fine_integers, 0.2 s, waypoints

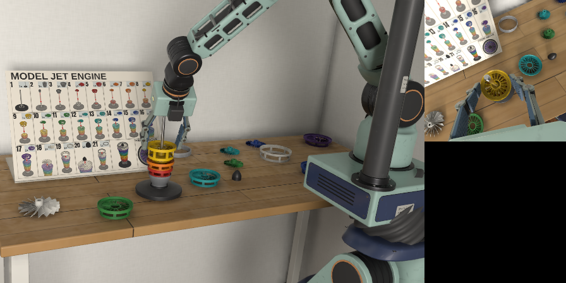R 374 413 902, 50 -8 -86, -17 -99 0, 77. Base. Camera -768 911 1300, 83 -47 -30, -46 -88 10
37368,41281,90167,29790,-2572,8130,7669,0,0,0

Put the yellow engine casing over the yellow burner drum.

37368,41281,89367,29770,-2783,8040,6733,-5,29,-5
